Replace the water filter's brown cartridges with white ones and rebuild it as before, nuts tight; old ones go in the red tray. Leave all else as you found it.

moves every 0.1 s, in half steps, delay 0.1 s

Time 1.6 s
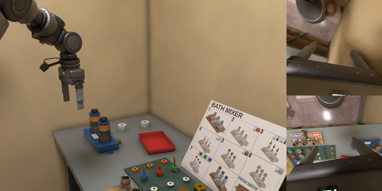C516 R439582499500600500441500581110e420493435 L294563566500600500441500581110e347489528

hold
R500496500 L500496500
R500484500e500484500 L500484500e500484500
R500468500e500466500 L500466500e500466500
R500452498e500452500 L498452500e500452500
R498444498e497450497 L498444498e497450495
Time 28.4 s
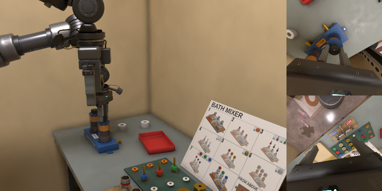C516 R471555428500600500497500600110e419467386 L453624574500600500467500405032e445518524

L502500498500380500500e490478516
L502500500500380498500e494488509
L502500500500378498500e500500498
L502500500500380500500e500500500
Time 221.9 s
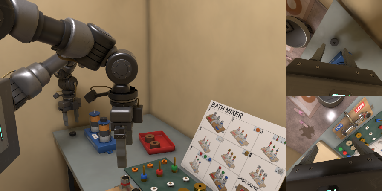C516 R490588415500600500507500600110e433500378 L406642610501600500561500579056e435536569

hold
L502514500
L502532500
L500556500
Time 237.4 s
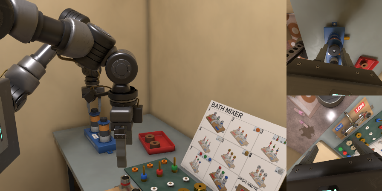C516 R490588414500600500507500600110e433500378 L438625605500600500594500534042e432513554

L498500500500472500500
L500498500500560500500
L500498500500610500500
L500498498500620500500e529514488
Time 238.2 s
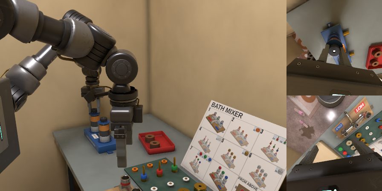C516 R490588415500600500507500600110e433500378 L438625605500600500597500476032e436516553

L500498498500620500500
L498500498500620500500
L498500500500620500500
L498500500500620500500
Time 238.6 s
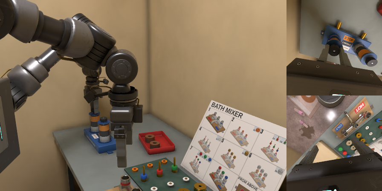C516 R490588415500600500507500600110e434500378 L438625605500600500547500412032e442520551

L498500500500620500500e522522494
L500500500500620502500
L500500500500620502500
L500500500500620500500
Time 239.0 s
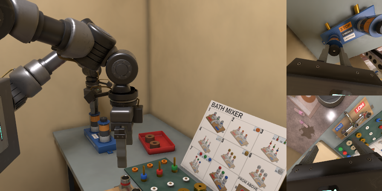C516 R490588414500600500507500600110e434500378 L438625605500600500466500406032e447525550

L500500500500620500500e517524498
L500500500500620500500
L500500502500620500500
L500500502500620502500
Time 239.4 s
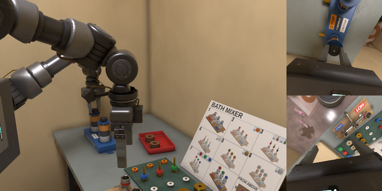C516 R490588414500600500507500600110e433500378 L438625605500600500408500462032e451530549

L500500502500620502500e515526499
L500500502500614500500
L500500500500574500500
L502500500500532500500
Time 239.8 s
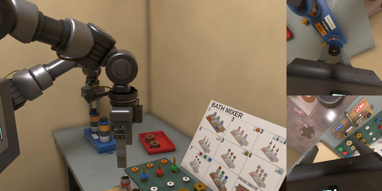C516 R490588414500600500507500600110e433500378 L438625605500600500409500542032e454536549

L502500500500506500500
hold
hold
L502500500500456500510
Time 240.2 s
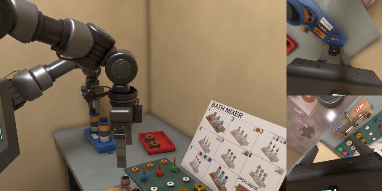C516 R490588414500600500507500600110e433500378 L438625605500600500416500554032e455537549

L502500500500414500500
L502500500500390500500e485472501
L500500500500388500500
L498498500502388500500
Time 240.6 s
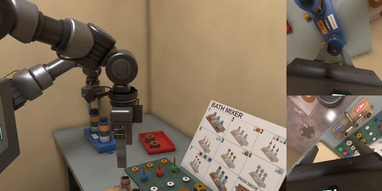C516 R490588414500600500507500600110e433500378 L438625605500600500401500510042e453534549

L498498500502388500500e484474501
L498498500500390500500
L500500500500390500500
L498500500500390500500
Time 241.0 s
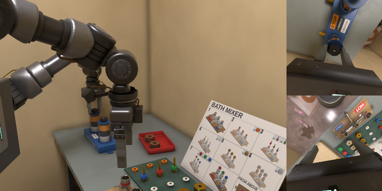C516 R490588414500600500507500600110e434500378 L438625605500600500422500438042e450529549

L500500498500390500500e479474504
L500500498502392500500
L500498500502392500500
L500498500502390500500
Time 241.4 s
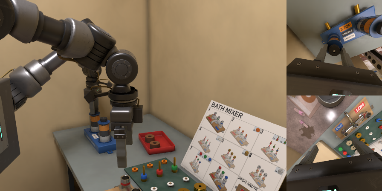C516 R490588414500600500507500600110e433500378 L438625605499600500486500401042e446524550

L500500500500390498500e472474508
L500500500500390500500
L500498500500390500500
L498498500502390500500
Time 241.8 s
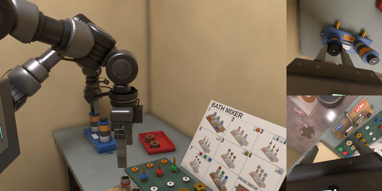C516 R490588414500600500507500600110e433500378 L438625605500600500559500419042e441519551

L500500498502390500500
L500500500500390500500e469480510
L500500500500390500500
L498500500500392500500
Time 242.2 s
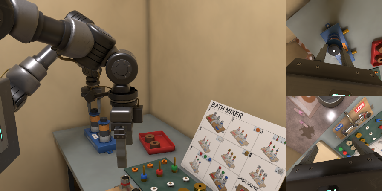C516 R490588414500600500507500600110e433500378 L438625605500600500599500483042e436516553

L500498500502390500500
L500498500502390500500
L500500498500404500485e471486512
L500500500500480500500
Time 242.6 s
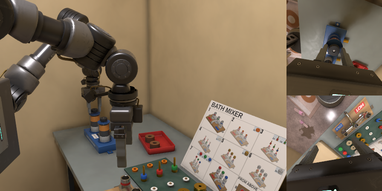C516 R490588414500600500507500600110e433500378 L438625605499600500583500556042e431513554

L500500500500562500500
L500500500500610500500
L500500500500620500500
L500500500500622500500e529516490
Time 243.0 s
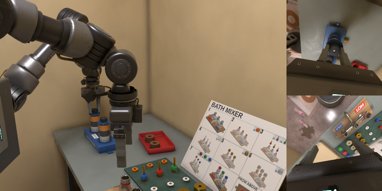C516 R490588414500600500507500600110e433500378 L438625605500600500592500538033e432513554

L500500500500620500500
L500500500500620500500
L500500500500620500500
L500500500500620502500e524520493
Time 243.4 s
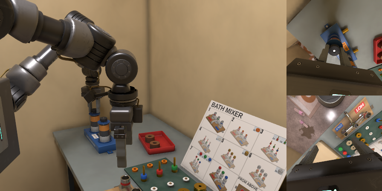C516 R490588414500600500507500600110e433500378 L438625605500600500590500457033e438517552

L500500500500622502500
L500500500500620500500
L500500500500620500500
L500500500500620500500
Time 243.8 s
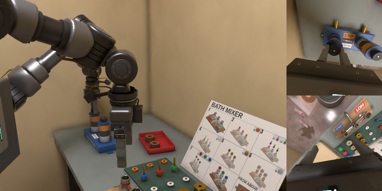C516 R490588414500600500507500600110e433500378 L438625605500600500528500404033e443521550

L500500500500620500500e522524494
L500500500500620502500
L500500500500620502500
L500500500500620500500
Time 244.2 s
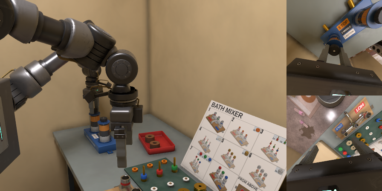C516 R490588414500600500507500600110e433500378 L438625605500600500448500415033e448527549

L500500500500620500500e516524499
L500500500500622502500
L500500500500622502500
L500500500500620502500e515526499
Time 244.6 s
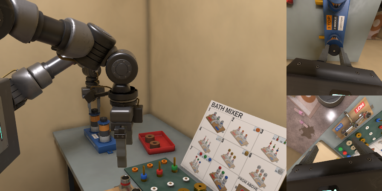C516 R490588414500600500507500600110e433500378 L438625605500600500402500482033e452532549

L500500500500612502500
L500500500500572502500
L500500500500532502500
hold
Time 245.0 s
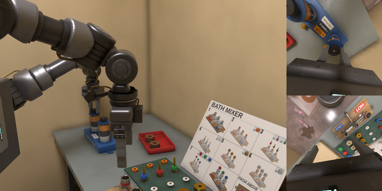C516 R490588414500600500507500600110e433500378 L438625605500600500414500551033e455537549

hold
L500500500500452500510
L500500500500406500509
L500500500500382500500e486472499
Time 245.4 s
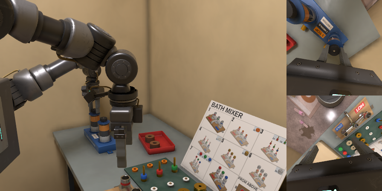C516 R490588414500600500507500600110e433500378 L438625605500600500411500545033e454536549

L500500500500380500500
L500500500502378500500
L498500498500380500500e482470500
L500498498500382500500
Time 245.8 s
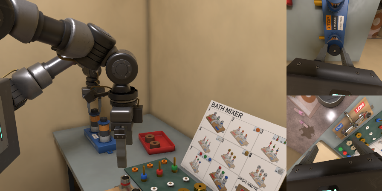C516 R490588414500600500507500600110e433500378 L438626605500600500407500464042e452531549

L500498500500380500500
L500498500502380500500
L500500500502380500500e477472503
L500500500500380500500
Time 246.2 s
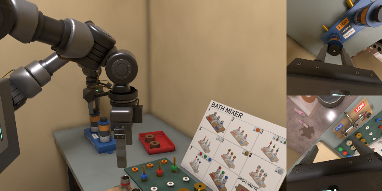C516 R490588414500600500507500600110e433500378 L438625605500600500464500407042e448526550

L498500498500380500500
L500498500502380500500
L500498500502380500500
L500500498500380500500e469474510
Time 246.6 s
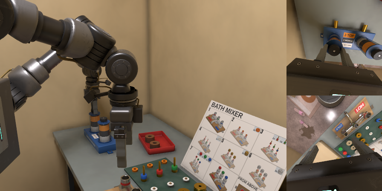C516 R490588414500600500507500600110e433500378 L438625605499600500545500410042e443521551

L498500498500380500500
L500500500502380500500
L500500500502380500500
L500498500502380500500
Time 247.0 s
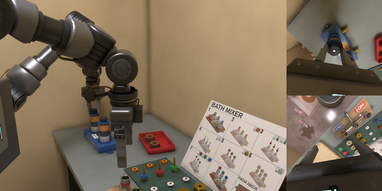C516 R490588414500600500507500600110e433500378 L438625605499600500596500473042e437516553

L500498500500396498486e469482512
L500498500500474500500
L498500500500560500500
L500500500500610500500
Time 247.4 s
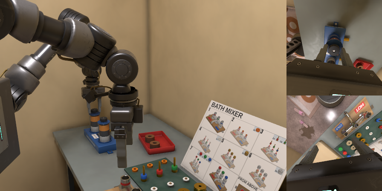C516 R490588414500600500507500600110e434500378 L438625605500600500594500533039e432514554

L500500500500620500500e527518489
L500500500500622500500
L500502500500620500494
L500502500500620500500e528522492
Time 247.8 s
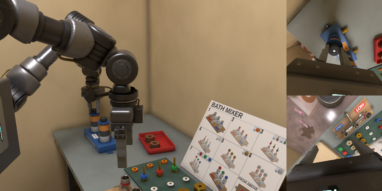C516 R490588414500600500507500600110e433500378 L438625605500600500590500456033e438517552

L500502500500620500500
L500502500500620500500
L500502500500618502500e526524493
L500502500500620502500
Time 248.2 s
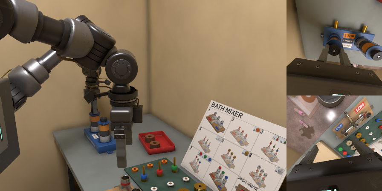C516 R490588414500600500507500600110e433500378 L438625605500600500527500404033e444522550

L500502500500620500500
L500502500500620500500
L500502500500620500500e519526496
L500502500500620502500
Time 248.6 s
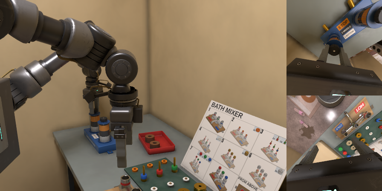C516 R490588414500600500507500600110e433500378 L438625605500600500447500415033e449527549

L500502500500620502500
L500502500500620502500
L500502500500622502500e517526498
L500502500500620502500
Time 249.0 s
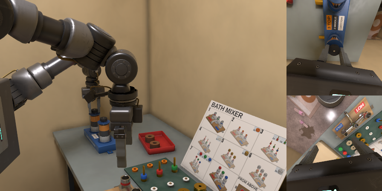C516 R490588414500600500507500600110e433500378 L438625605500600501402500482033e453533549

L500502500500612502500
L500502500500574502500
hold
L500502500500506502500
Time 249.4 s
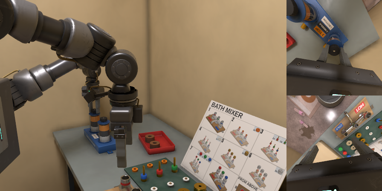C516 R490588414500600500507500600110e433500378 L438625605500600500414500551033e455537549

hold
hold
L500500500500454500510
L500500500500410500509e488476499
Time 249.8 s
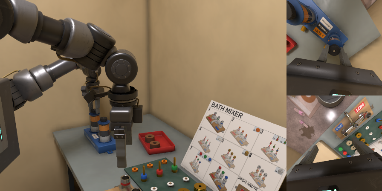C516 R490588414500600500507500600110e433500378 L438625605500600500416500554033e455538549

L500502500500386500500
L500500500500384500500
L498498500500384500500
L500498498500384500500e484470501
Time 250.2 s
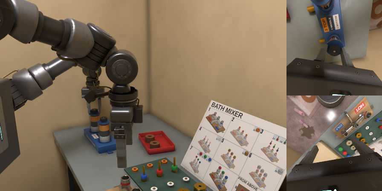C516 R490588414500600500507500600110e433500378 L438626605500600500401500488042e452533549

L500500498502384500500
L500500500502384500500
L498500500500384500500e479472504
L500500500500384500500
